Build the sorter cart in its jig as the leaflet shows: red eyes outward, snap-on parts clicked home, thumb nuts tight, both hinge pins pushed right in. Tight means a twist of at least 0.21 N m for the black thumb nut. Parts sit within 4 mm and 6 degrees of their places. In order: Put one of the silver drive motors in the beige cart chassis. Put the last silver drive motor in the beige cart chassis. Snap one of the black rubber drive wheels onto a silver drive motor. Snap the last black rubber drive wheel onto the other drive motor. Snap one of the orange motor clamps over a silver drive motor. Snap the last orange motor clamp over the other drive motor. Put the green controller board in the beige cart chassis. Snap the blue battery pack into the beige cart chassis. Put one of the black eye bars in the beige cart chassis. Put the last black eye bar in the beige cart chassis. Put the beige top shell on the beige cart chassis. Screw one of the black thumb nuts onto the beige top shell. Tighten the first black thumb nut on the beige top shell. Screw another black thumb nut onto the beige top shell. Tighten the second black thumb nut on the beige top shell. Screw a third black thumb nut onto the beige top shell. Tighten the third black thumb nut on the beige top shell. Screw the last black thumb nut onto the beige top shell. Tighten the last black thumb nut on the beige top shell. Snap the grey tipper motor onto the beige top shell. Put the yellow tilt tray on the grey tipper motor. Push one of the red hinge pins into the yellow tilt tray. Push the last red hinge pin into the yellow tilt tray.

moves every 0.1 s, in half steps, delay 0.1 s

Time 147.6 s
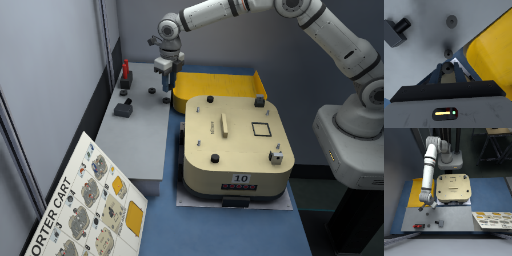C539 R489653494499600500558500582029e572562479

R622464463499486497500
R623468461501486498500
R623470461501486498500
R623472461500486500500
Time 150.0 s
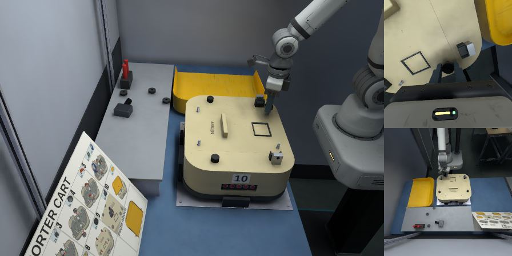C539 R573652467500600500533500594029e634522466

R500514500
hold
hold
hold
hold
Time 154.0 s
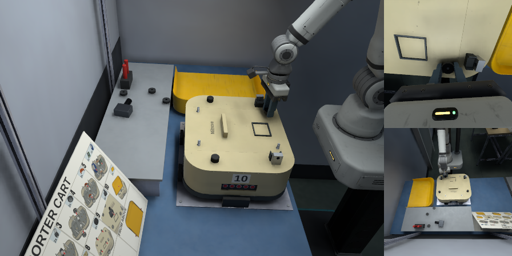C539 R573656467500600500482500598029e629523466

hold
R496504500500452500510
R496504500500402500506
R496504500500376500500
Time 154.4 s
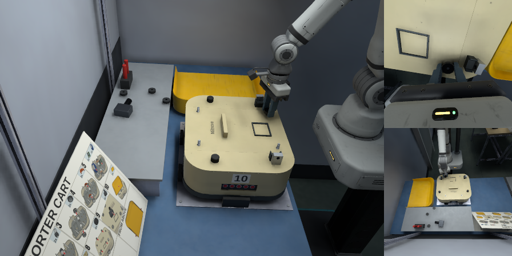C539 R573656467500600500461500592029e629523466

R497504501500374500500
R502500501500376500500
R502500501500376500500
R500500500500376500500
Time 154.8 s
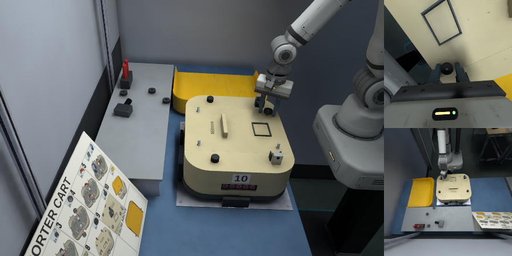C539 R572656467500600500404500527035e629523466

R500500500500376500500
R502498501500376500500
R500500500500376500500
R500500500500376500500
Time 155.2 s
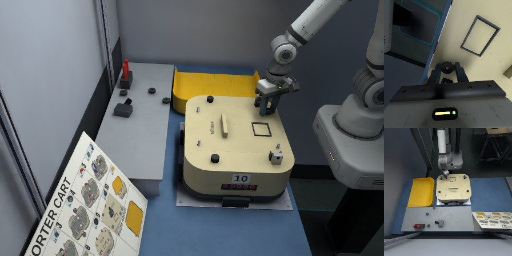C539 R572656468500600500419500442035e629523466

R500500500500376500500
R500500500500376500500
R500500500500376500500
R500500500500376500500
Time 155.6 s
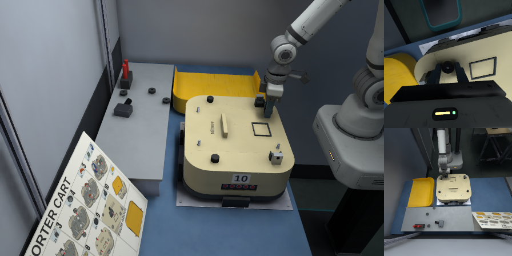C539 R572656467500600499494499400035e629523466

R500500500500376500500
R500500500502374501500
R500500500502374501500
R500500500500376500500
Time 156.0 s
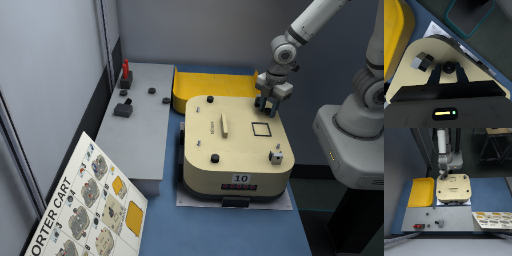C539 R572656467500600500575500434035e629523466

R502500501500376500500
R500500500500376500500
R500500500500376500500
R500500500500376500500
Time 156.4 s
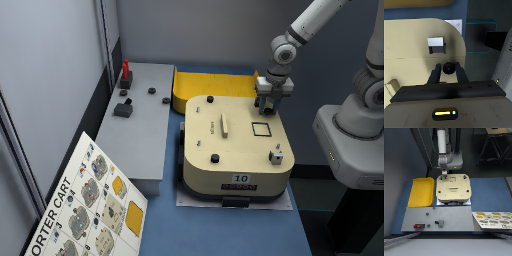C539 R572656467500600500599500517035e629523466

R500500500500392500488
R500498500500476500500
R500498500500566500500
R497498498499614502500
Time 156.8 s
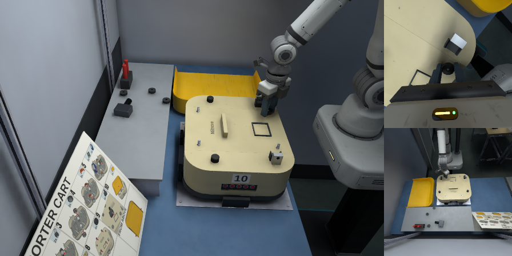C539 R573656468501600500582500557029e629523466

R497498498499626502500
R497498498500628500500
R497498498500628500490
R495498497500628500500
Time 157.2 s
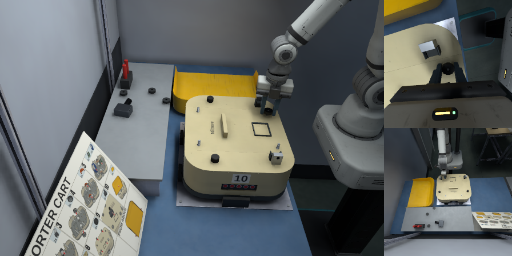C539 R573656468501600499596499473029e629523466

R494498499500626500500
R494498499500626500500
R494498499500628500500
R494498499500628500500
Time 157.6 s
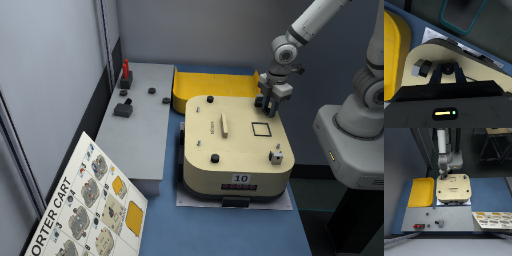C539 R573656468501600499539499408029e629523466

R493498501499626502500
R493498501501626503500
R493498501502628501500
R493498501500628500500
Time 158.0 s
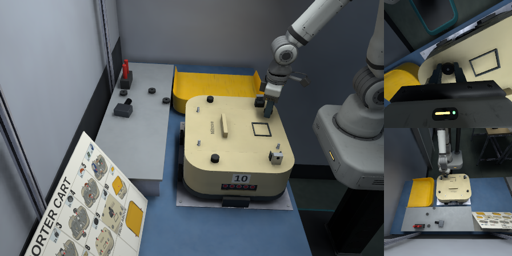C539 R573656467501600499453500412029e629523466

R492498502500628500500
R494498503502626501500
R494498503502626501500
R494498503500626500500
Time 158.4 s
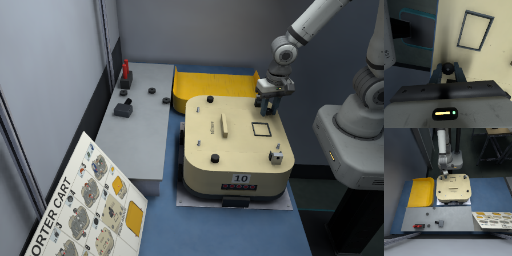C539 R573656467501600499402500482029e629523466

R496498503500628500500
R496498503500628500500
R496498503500626500500
R496498503500626500500
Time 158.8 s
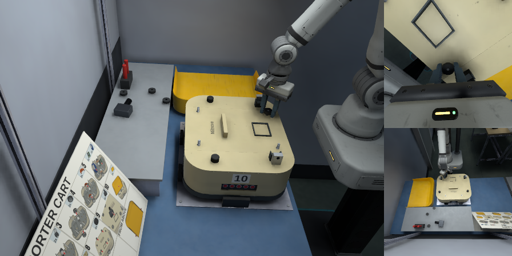C539 R573656467500600499425501566029e629523466

R496498503500620500500
R497496501500578500500
R497496501500532500500
hold
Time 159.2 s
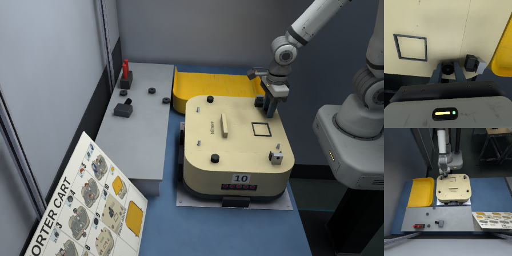C539 R573656467500600500481500598029e629523466

hold
R497496501500452500510
R497496501500402500506
R497496501500378500500
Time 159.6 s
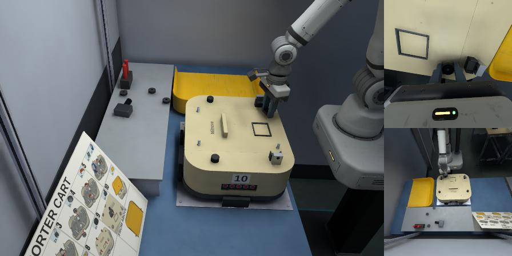C539 R573656467500600500461500592029e629523466

R497498501500376500500
R500500500500376500500
R500500500500376500500
R502500501500376500500
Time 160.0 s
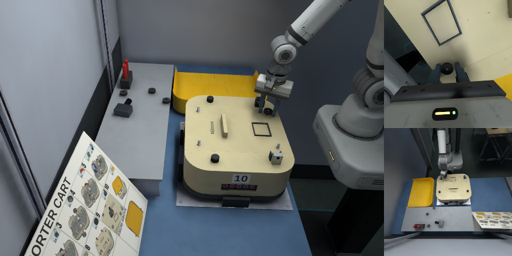C539 R572656467500600500404500527035e629523466

R499500502500376500500
R500500500500376500500
R500500500500376500500
R500500500500376500500
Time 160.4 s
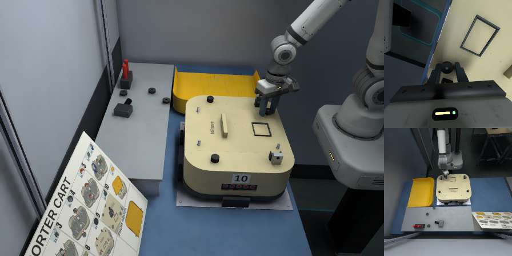C539 R572656467500600499418500442035e629523466

R500498500500376500500
R500498500500374500500
R500500500500374500500
R500500500502376501500
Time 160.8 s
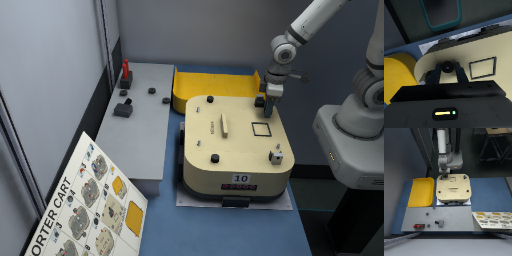C539 R572656467500600499495499400035e629523466

R500500500502376501500
R502500501500376500500
R502500501500376500500
R500500500500376500500
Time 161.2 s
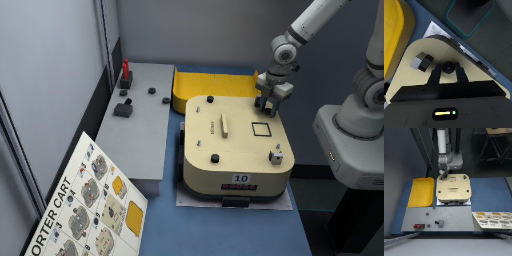C539 R572656468500600499575499433035e629523466

R500500500500376500500
R500500500500376500500
R500498500500376500500
R500498500500376500500
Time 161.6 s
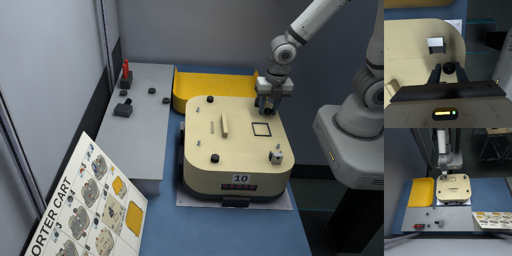C539 R572656468501600499599500517035e629523466

R500500500499392502488
R500500500499474502500
R498500499500566500500
R497500498500616500500
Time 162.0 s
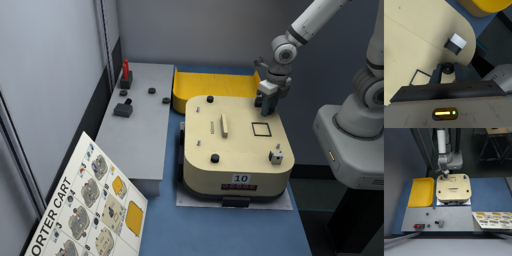C539 R573656468500600499582500557029e629523466

R497500498500626500500
R497500498500626500500
R497500498500626500490
R494498499500628500500
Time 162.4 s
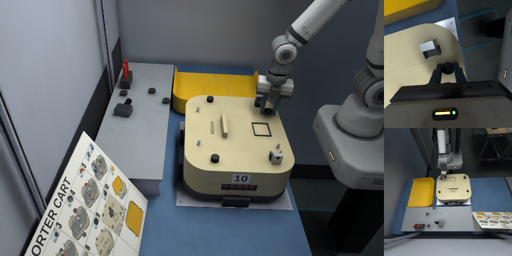C539 R573656468501600499596499473029e629523466

R494498499500628500500
R494498499500626500500
R494498499500626500500
R494498499500628500500
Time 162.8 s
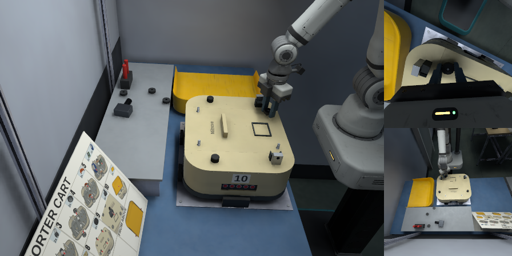C539 R573656468501600500539499408029e629523466

R493498501499628502500
R493498501499626502500
R493498501500626500500
R493498501500628500500
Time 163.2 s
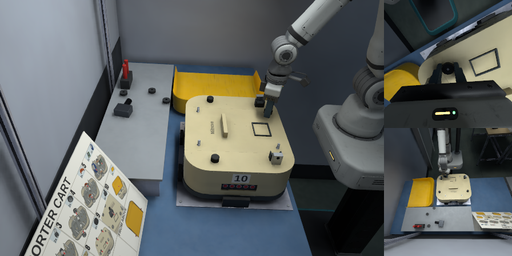C539 R573656467501600499453500412029e629523466

R495498502502628501500
R495498502502626501500
R495498502502626501500
R495498502500626500500
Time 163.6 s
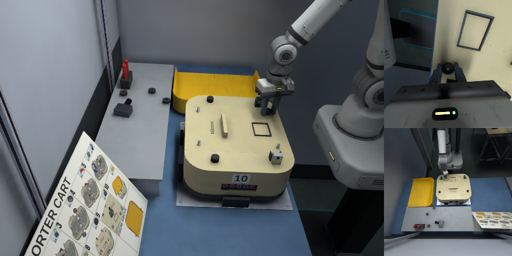C539 R573656467501600499402500482029e629523466

R495498502500626500500
R496498503500628500500
R496498503500628500500
R496498503500626500500
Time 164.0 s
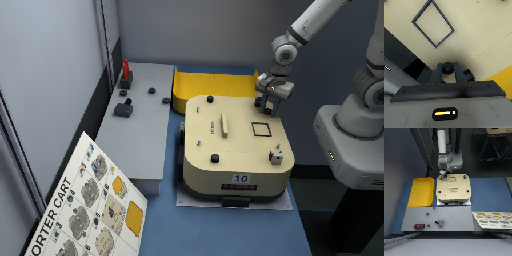C539 R573656467500600499425501566029e629523466

R496498503500618500500
R497498501500578500500
hold
hold
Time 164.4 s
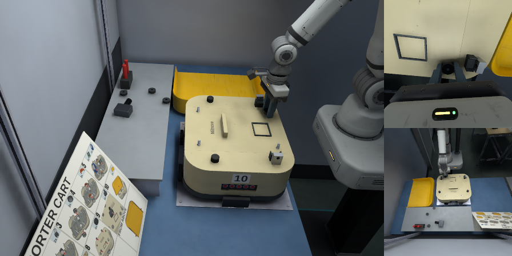C539 R573656467500600500481500598029e629523466

hold
R497498501500452500510
R497498501500402500506
R497498501500378500500
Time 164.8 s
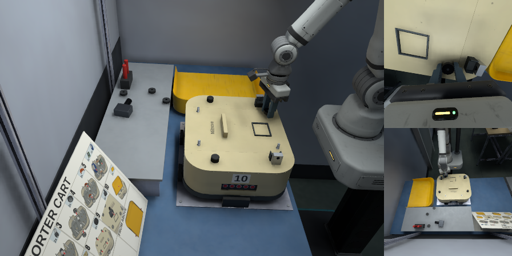C539 R573656467500600500460500592029e629523466

R497498501500376500500
R496498503500376500500
R499498502500376500500
R500500500500376500500
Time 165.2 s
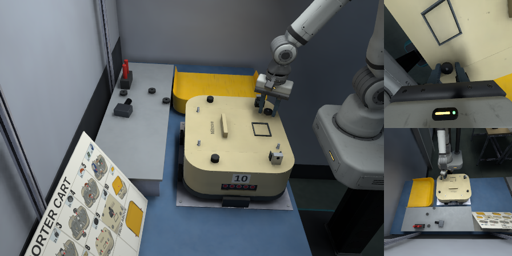C539 R572656468500600499404500527035e629523466

R500500500500376500500
R500500500500376500500
R500500500500376500500
R500498500502376501500
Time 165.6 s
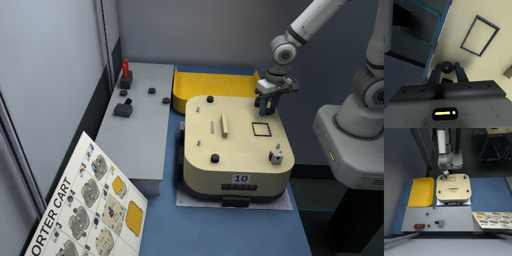C539 R572656467500600499419500442035e629523466

R500498500502376501500
R500500500500376500500
R500500500500376500500
R500500500500376500500
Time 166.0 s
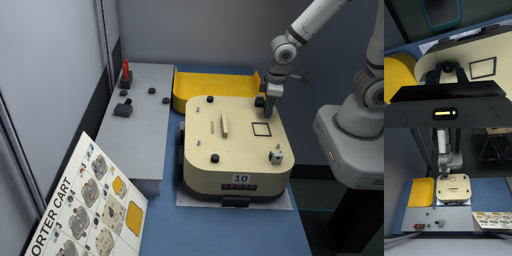C539 R572656467500600499494499400035e629523466

R502500501500376500500
R502500501500376500500
R500500500500374500500
R500500500502374501500
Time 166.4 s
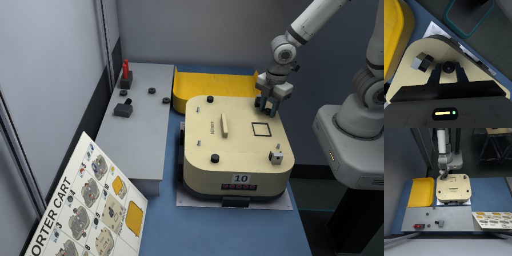C539 R572656468500600499574499433035e629523466

R500500500502376501500
R500500500500376500500
R500498500500376500500
R500498500500376500500
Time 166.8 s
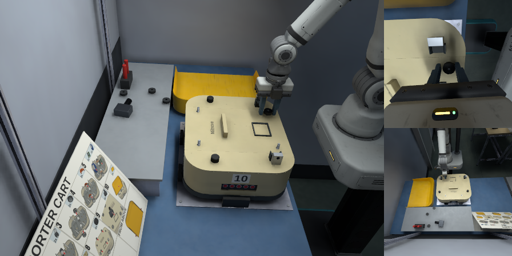C539 R572656467500600499599500517035e629523466

R500500500500392500488
R500500500500476500500
R500500500500566500500
R500500500500614500500
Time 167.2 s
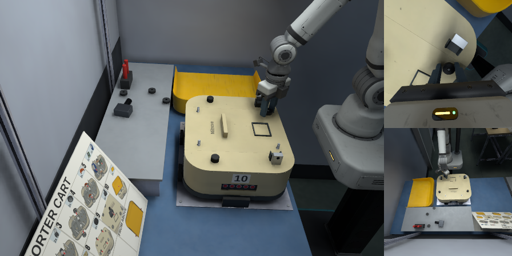C539 R573656468501600500583499556028e629523466

R497500498499624502492
R497500498499626502500
R497500498500626500500
R495498497500626500504
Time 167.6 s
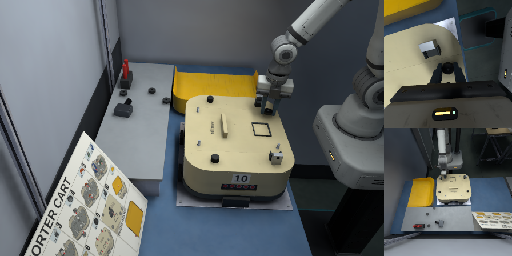C539 R573656468500600499596499473027e629523466

R495498497500626500500
R494498499500626500500
R494498499500626500500
R494498499500626500500
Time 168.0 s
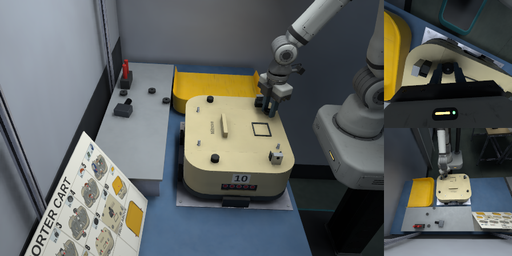C539 R573656468501600500539499408027e629523466

R493498501500626500500
R493498501500626500500
R493498501500626500500
R493498501502626501500
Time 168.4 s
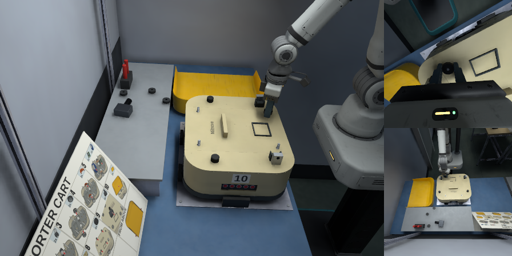C539 R573656467501600499452500412027e629523466

R492498502502626501500
R494498503502626501500
R494498503500626500500
R494498503500626500500
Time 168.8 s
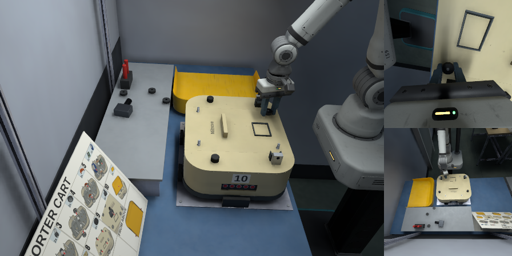C539 R573656467501600499402500483027e629523466

R495498504500626500500
R496498503500626500500
R496498503500626500500
R496498503500626500500
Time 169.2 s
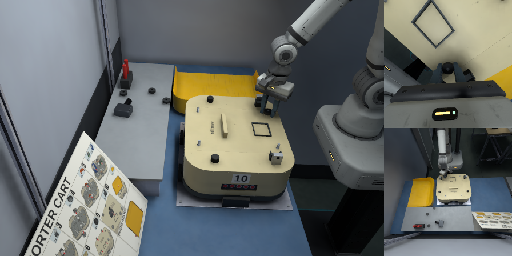C539 R573656467500600499425501566027e629523466

R496498503500618500500
R497498501500576500500
R497498501500530500500
hold
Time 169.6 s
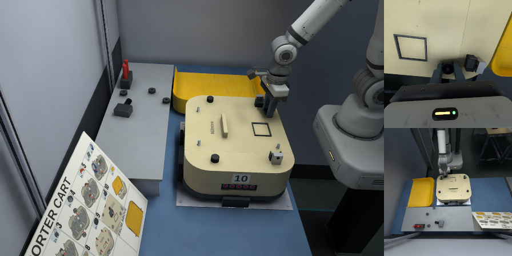C539 R573656467500600499482501598027e629523466

hold
R497498501500452500510
R497498501500402500508
R497498501502378501500
